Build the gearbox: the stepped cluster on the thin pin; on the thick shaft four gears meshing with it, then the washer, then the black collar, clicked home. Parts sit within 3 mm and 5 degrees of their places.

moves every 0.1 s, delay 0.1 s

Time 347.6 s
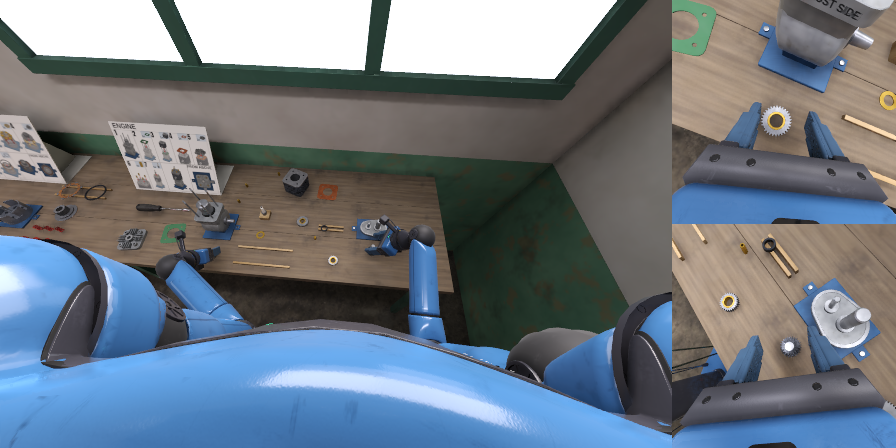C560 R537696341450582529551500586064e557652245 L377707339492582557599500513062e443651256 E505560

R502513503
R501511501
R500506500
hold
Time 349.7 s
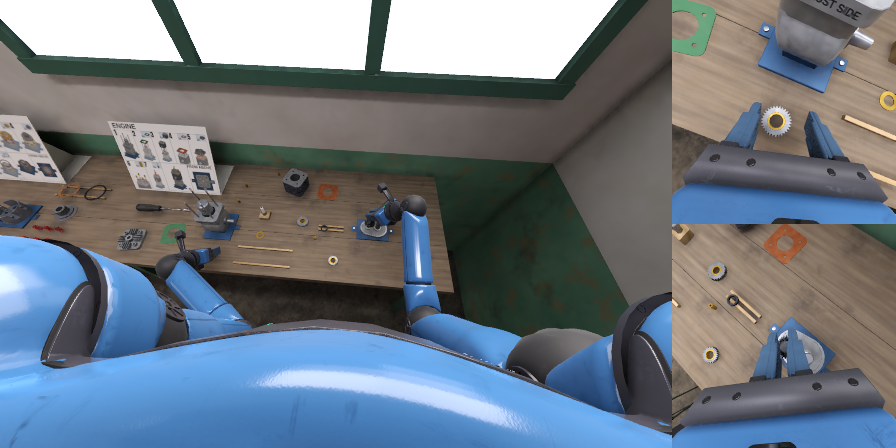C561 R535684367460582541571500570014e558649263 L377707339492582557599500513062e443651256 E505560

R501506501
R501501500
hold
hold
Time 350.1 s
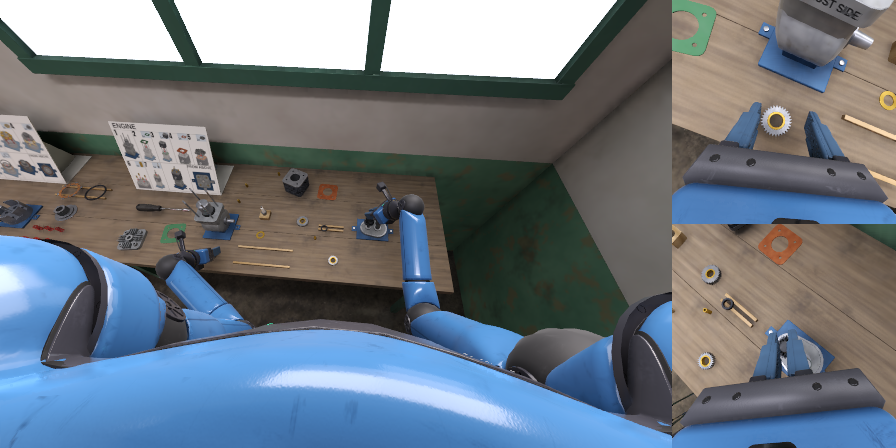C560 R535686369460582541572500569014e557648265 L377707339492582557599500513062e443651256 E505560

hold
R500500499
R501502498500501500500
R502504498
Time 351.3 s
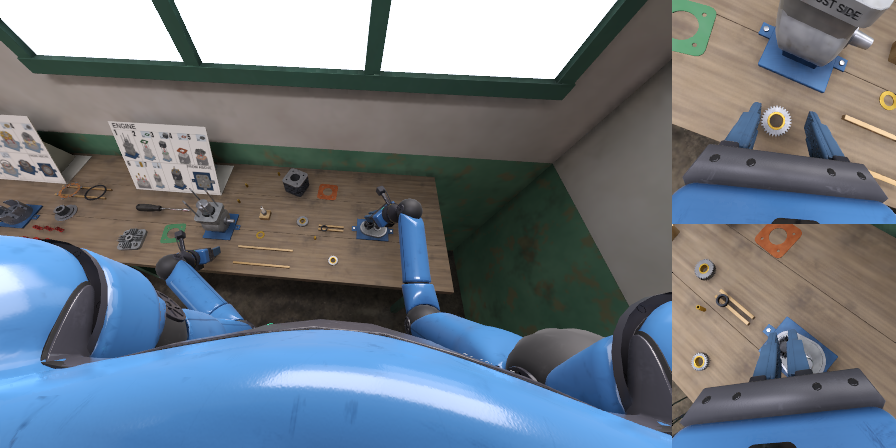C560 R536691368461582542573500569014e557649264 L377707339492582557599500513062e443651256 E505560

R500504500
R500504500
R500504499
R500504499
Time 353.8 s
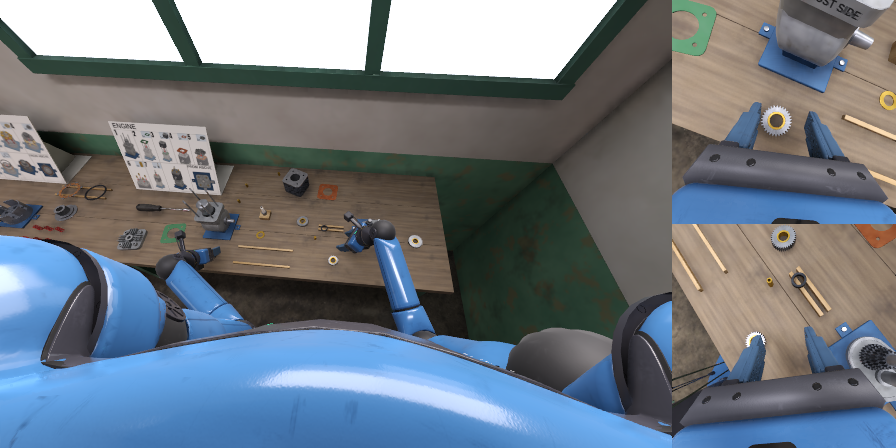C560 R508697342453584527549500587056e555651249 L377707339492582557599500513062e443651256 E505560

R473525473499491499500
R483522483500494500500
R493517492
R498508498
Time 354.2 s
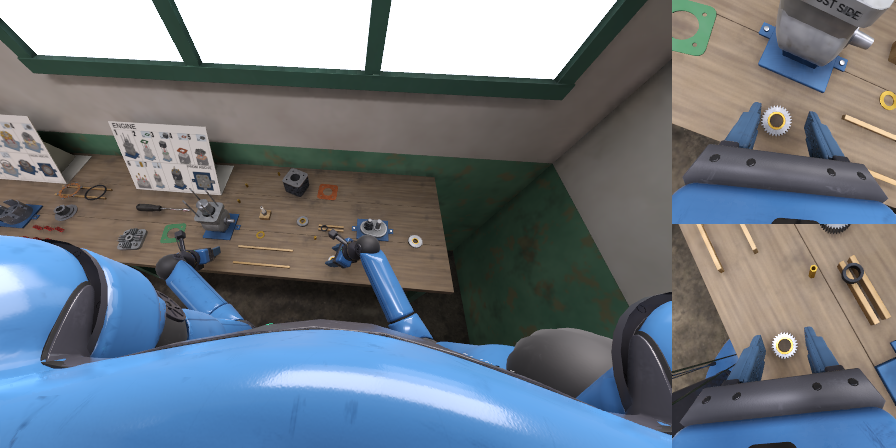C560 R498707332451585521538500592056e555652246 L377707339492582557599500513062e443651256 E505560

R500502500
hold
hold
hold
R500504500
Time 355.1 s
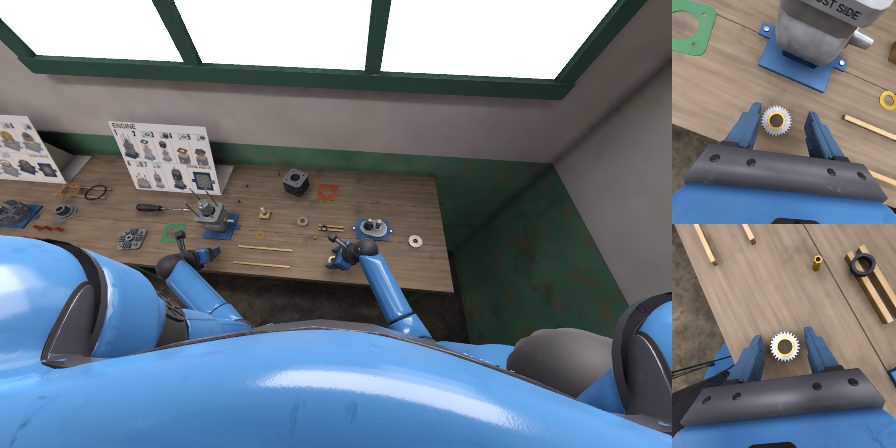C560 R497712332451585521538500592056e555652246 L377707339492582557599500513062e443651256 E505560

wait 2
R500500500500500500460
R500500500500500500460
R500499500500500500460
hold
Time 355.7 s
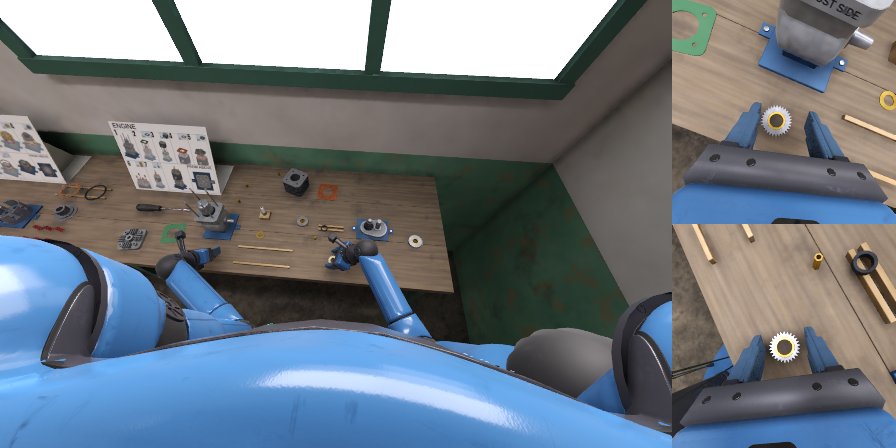C560 R497712332451585521538500592056e555652246 L377707339492582557599500513062e443651256 E505560

hold
R500500500500500500460
hold
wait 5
R502492501
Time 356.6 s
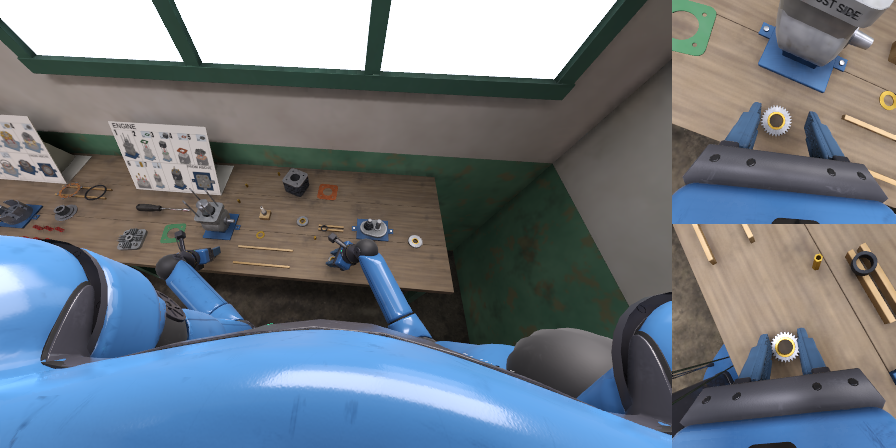C560 R497712332451585521538500592038e555652246 L377707339492582557599500513062e443651256 E505560

R505483503
R514476510500498500500
R524473518500497500500
R530474523500497500500
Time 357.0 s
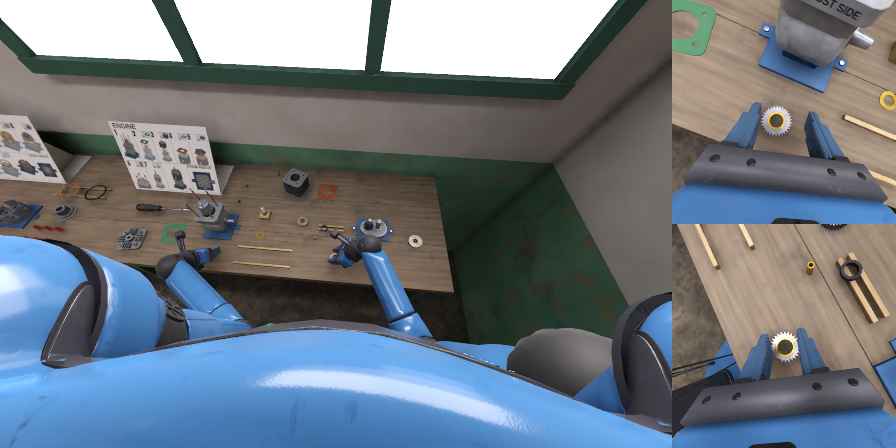C560 R501706334451585520537500593038e555652246 L377707339492582557599500513062e443651256 E505560

R534476525500497500500
R535478526500497500500
R536479527500496499500
R536480527500496499500
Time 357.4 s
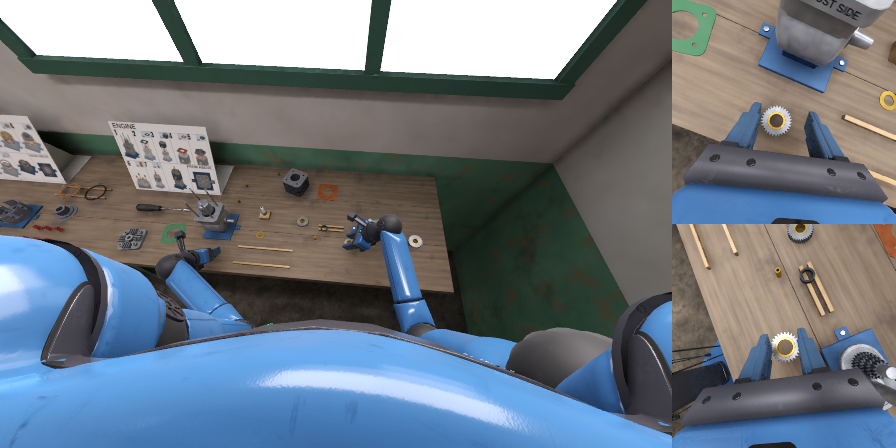C560 R515695344450584518533500594038e555651255 L377707339492582557599500513062e443651256 E505560

R537481527499496500500
R537484528500496500500
R537488528500497500500
R535497525500497499500
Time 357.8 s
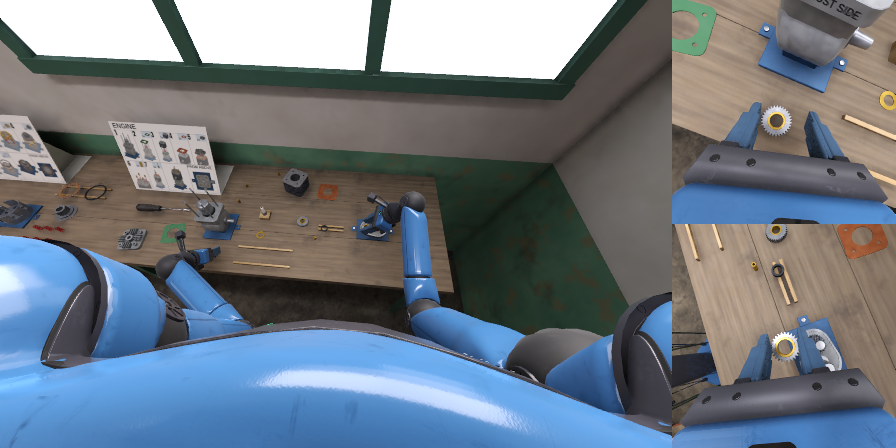C560 R532687357449585514527500596038e558647269 L377707339492582557599500513062e443651256 E505560

R530505521500497499500
R518511513
R506513505
R501509500
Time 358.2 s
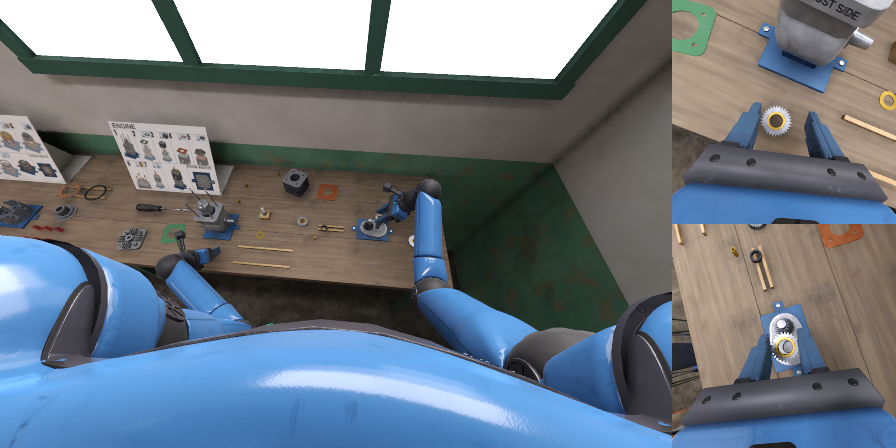C561 R544688366448585512523501597038e563643280 L376707339492582557599500513062e443651256 E505560

hold
hold
hold
hold
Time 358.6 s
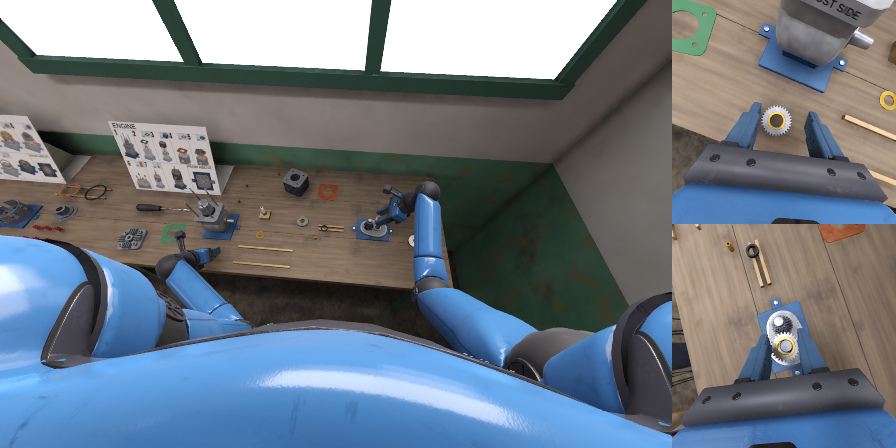C560 R545691366449585512523500597038e563643280 L377707339492582557599500513062e443651256 E505560

R500501500
R499503499
R499504499
R500504500
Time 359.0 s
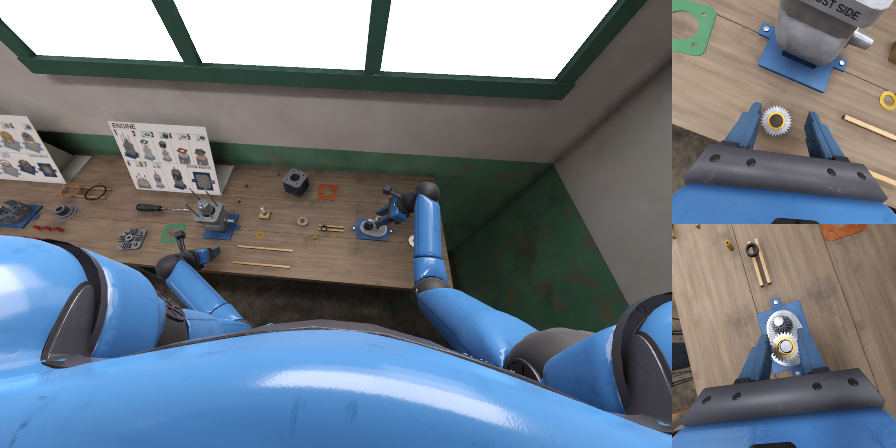C561 R544692366449585512523500597038e563643280 L377707339492582557599500513062e443651256 E505560

R500504500
R500504500
R500505499
R500505499
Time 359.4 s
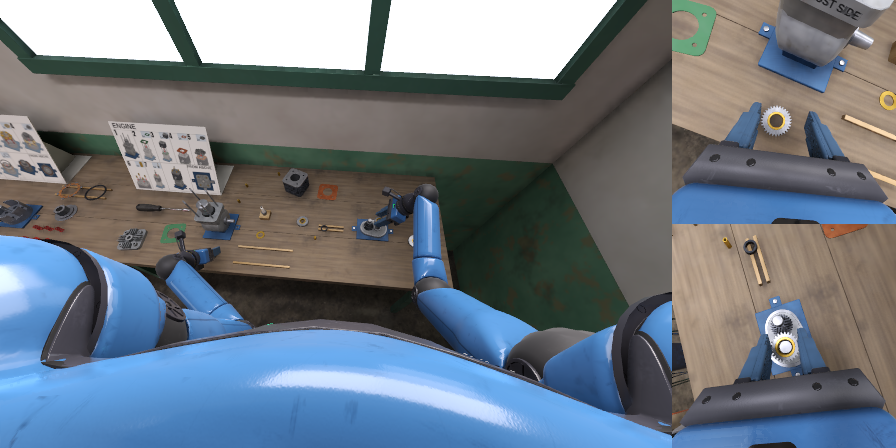C560 R544694366449585512523500597038e563643280 L377707339492582557599500513062e443651256 E505560

R500505499
R500504499
R500504499
R500505499
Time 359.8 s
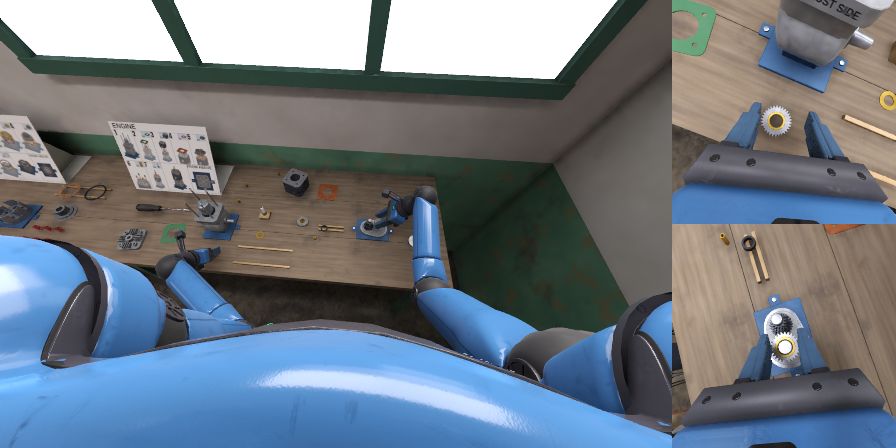C561 R544696366449585512523500597038e563643280 L377707339492582557599500513062e443651256 E505560

R500505499
R500504499
R500504499
R500505499
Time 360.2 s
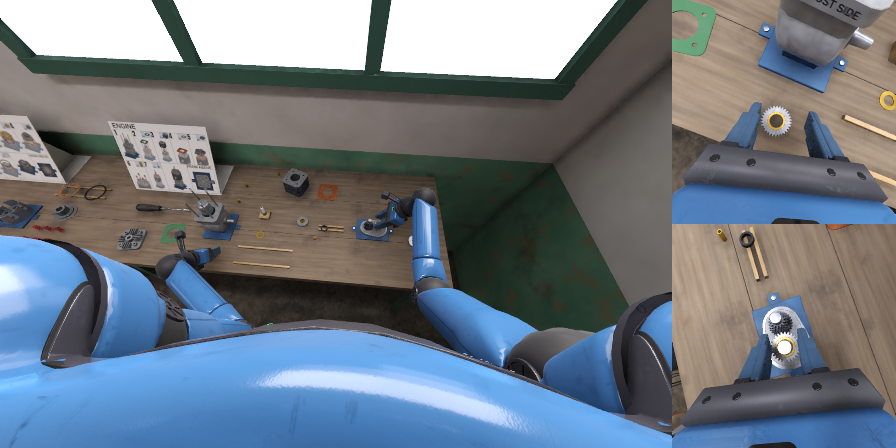C561 R544698366449585512523500597038e563643280 L377707339492582557599500513062e443651256 E505560

R500505499
R500504499
R500504499
R500505499
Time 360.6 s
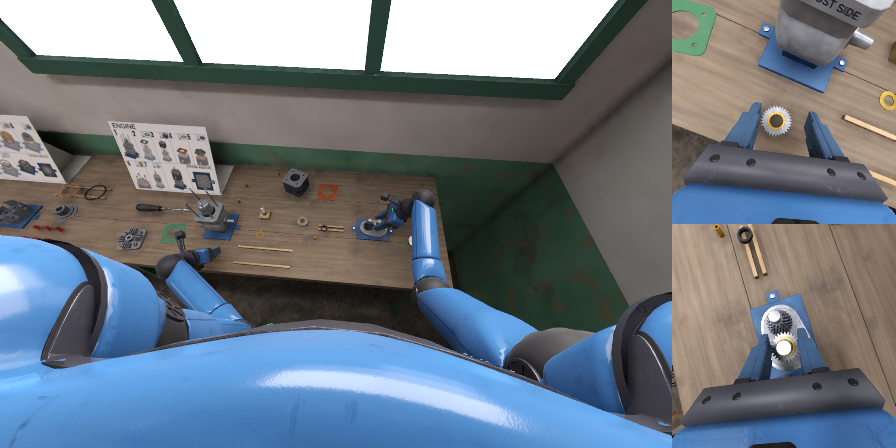C561 R545700366449585512523500597038e563643280 L377707339492582557599500513062e443651256 E505560

R500505499
R500504499
R500504499
R500505499
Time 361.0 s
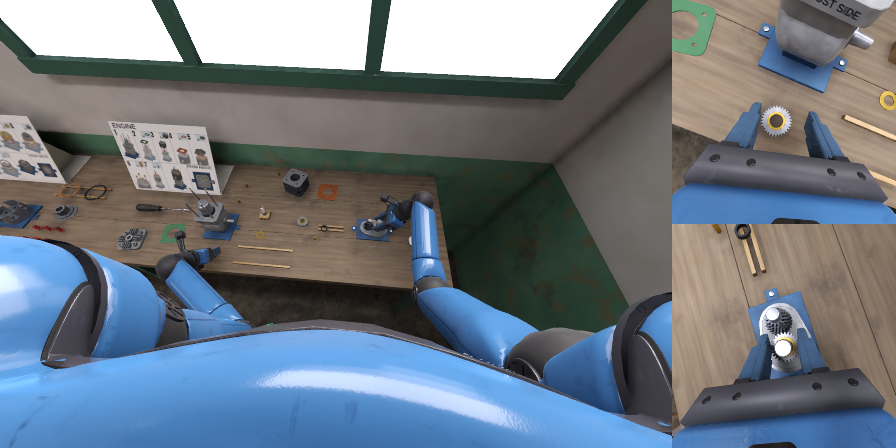C561 R545703366449585512523500597038e563643280 L377707339492582557599500513062e443651256 E505560

R500505499
R500504499
R500503499
hold
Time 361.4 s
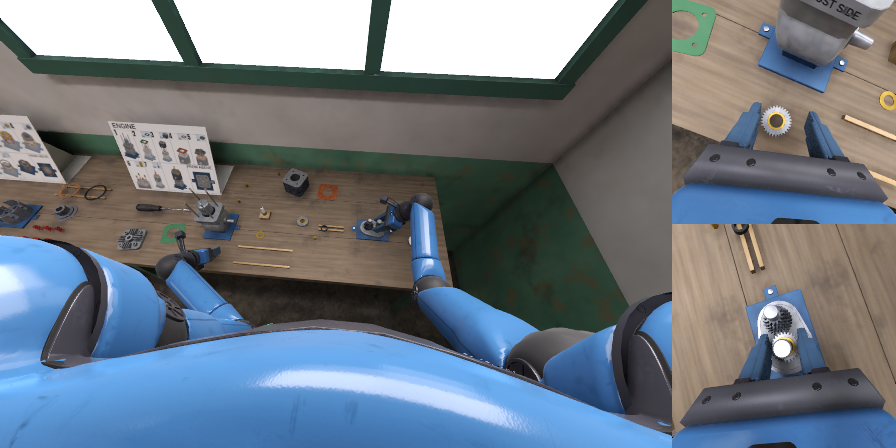C561 R545705366449585512523500597038e563642280 L377707339492582557599500513062e443651256 E505560

hold
R500500499500499500511
hold
hold
hold
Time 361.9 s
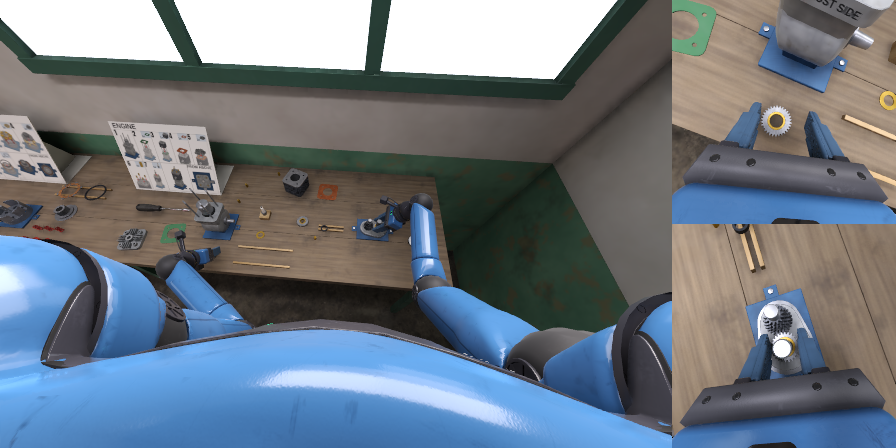C561 R545705366449585512523500597038e563642281 L377707339492582557599500513062e443651256 E505560

hold
R500499501
hold
hold
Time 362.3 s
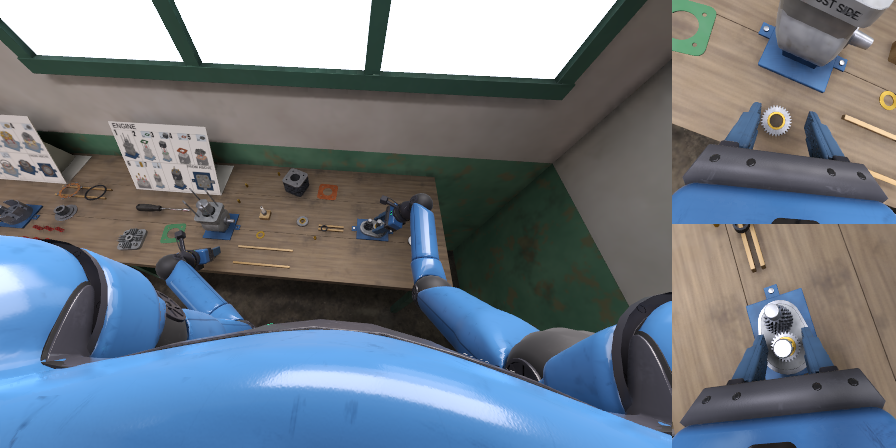C560 R544705366449585512522500597049e563642281 L377707339492582557599500513062e443651256 E505560

hold
R500490500 L496504500
R500480500500501500500 L493509500
R502470499500502500500 L494511500
R506465497500504500525 L498511500500500500460
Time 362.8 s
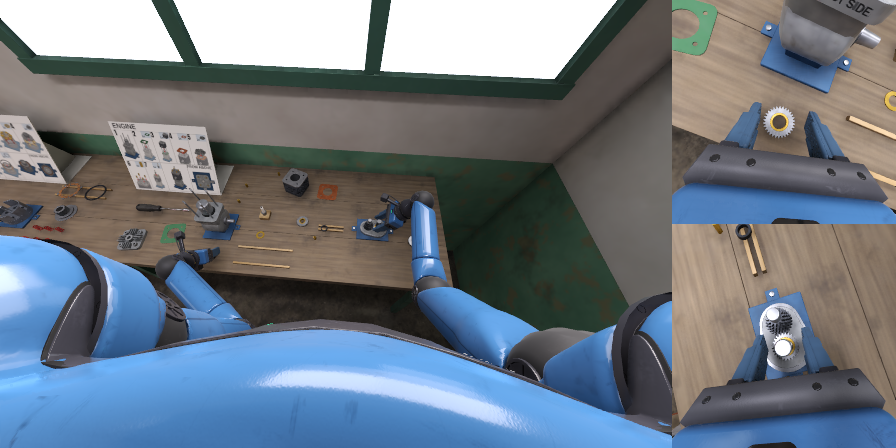C560 R544701366449585513523500597049e563643280 L375709340492582557599500513062e442651257 E505560

R514476495500510501500 L499506500500500500460
R520490494499515501500 L500501499500500500460
R524499493499517501500
R525504493500517500500 L501500500500500500460
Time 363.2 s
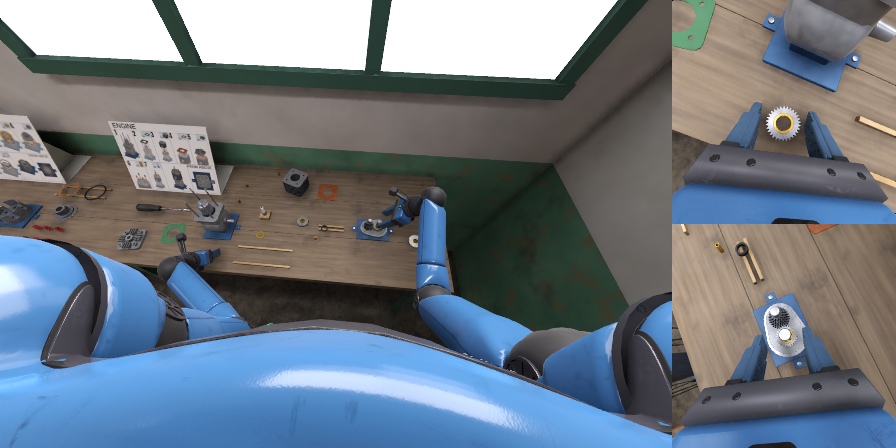C560 R550690364451585520537500593058e564645274 L374712340493582557599500513053e441651257 E505560

R524507493500517500500 L500500500500500500490
R524508493500518500500 L500500500500500500490
R524509493501518500500 L500500500500500500490
R524510493501517500500
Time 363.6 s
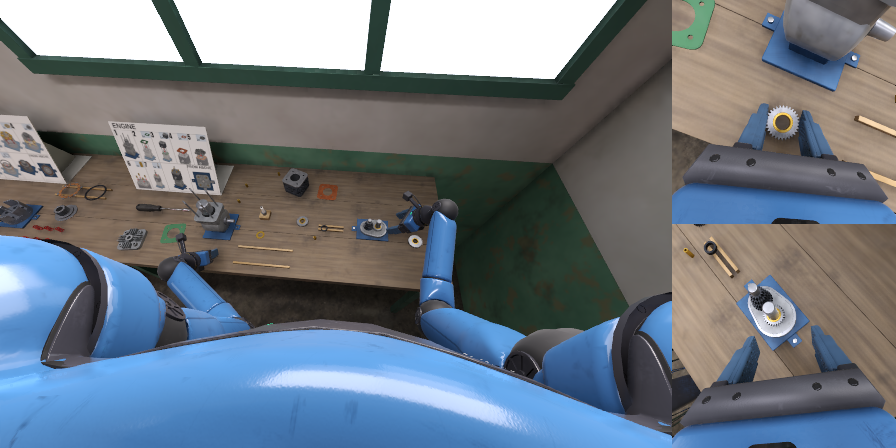C560 R561693361457585532561500580074e564648266 L374712340493582557599500513043e441651257 E505560

R525510493500517500500
R525510493500518500500
R525512493500518500500
R525513492500517500500
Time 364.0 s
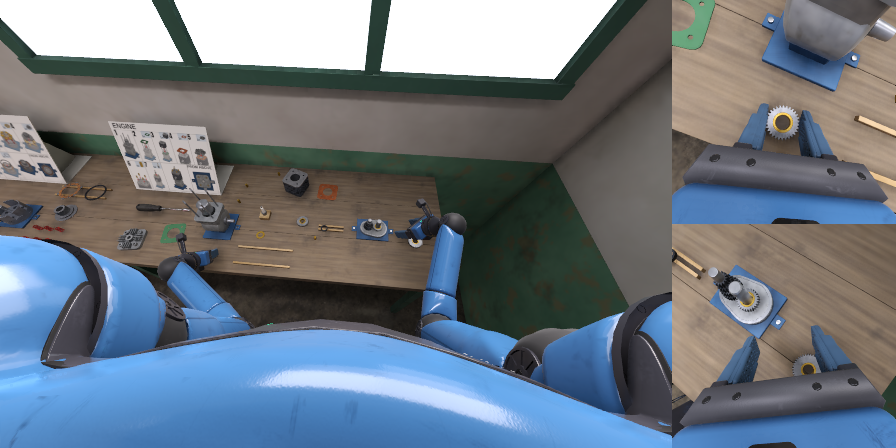C560 R572697358467584543580500560074e563650258 L374712340493582557599500513043e441651257 E505560

R524515492501517500500
R523516493501516500500
R515516495500510500500
R507515498500505499500
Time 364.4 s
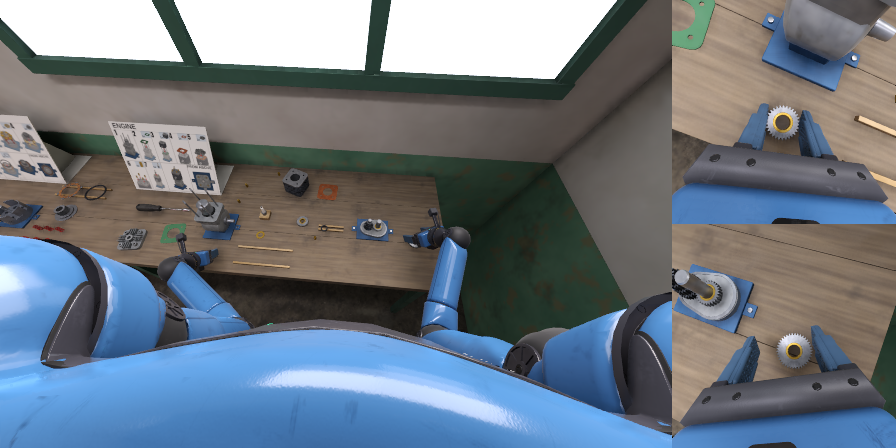C560 R583704355479584551593501538074e562651252 L374712340493582557599500513043e441651257 E505560

R502509499
hold
hold
L502491500
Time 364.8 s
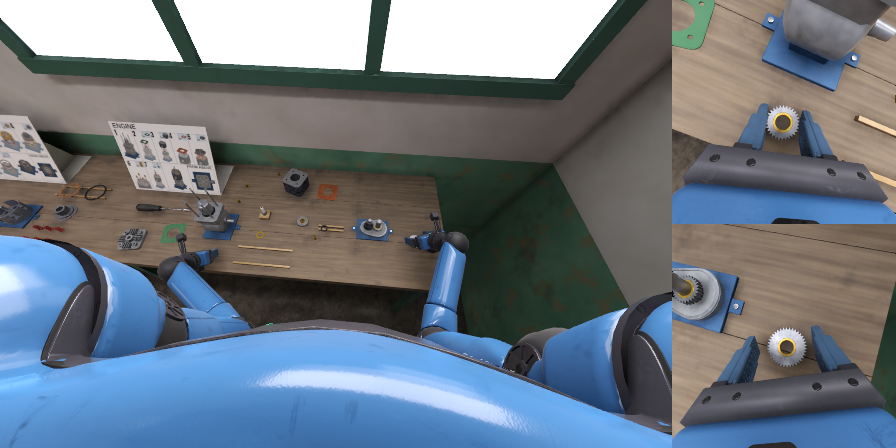C560 R585708354482584552594500533074e562651252 L374712340493582557599500513043e441651257 E505560

L508483501500502500500
R500500500 L523480505500507500500
L539481507500511500500
L548483508500513500500
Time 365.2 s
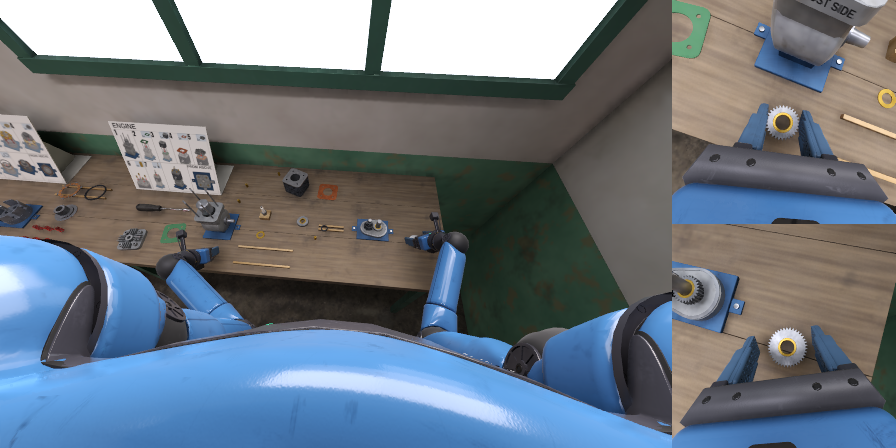C560 R585708354482584551594500533074e562651251 L380706340495582557600500508043e444651256 E505560

L552487509500514500500
L554490509501514500500
L554491509501514499500
L553492509500515499500
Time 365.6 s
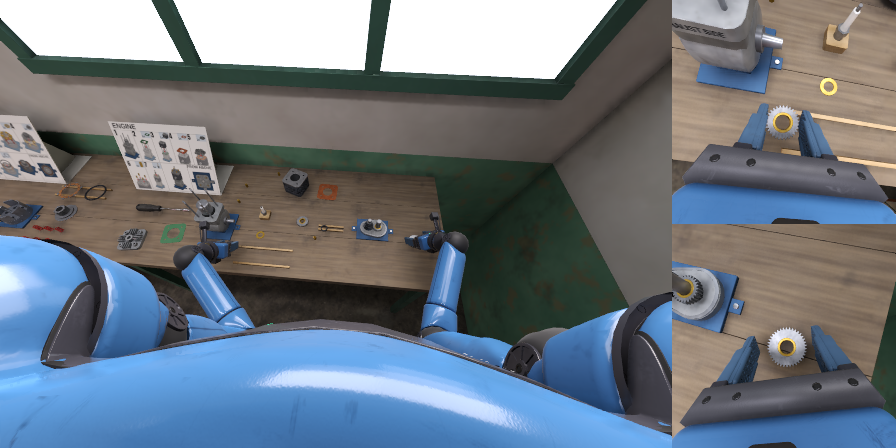C560 R585708354482584551594500533074e562651252 L402700344506582557599501488043e450652250 E505560

L553492509500515499500
L554492509500515499500
L554492509500515499500
L554492509501514499500
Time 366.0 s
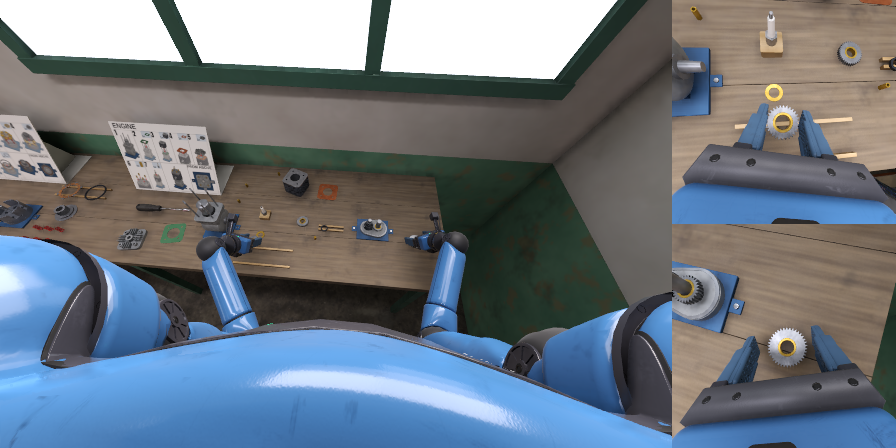C560 R585708354482584551594500533074e562651252 L426697348519582554594500466043e452652246 E505560

L554492509501514499500
L553492508500515500500
L553491508500515500500
L554491508500515499500
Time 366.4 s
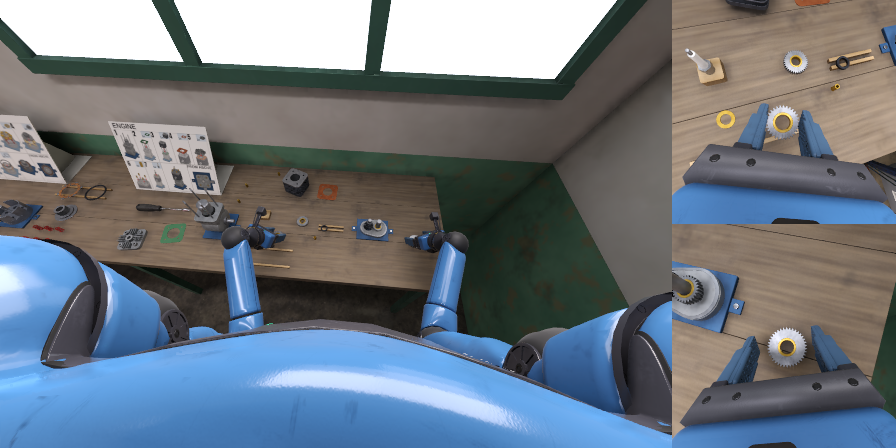C560 R585708354482584551594500533074e562651252 L450693352530582548585501447043e451652246 E505560

L554492509500515499500
L553492509500514499500
L553492508500514499500
L553492508500515499500
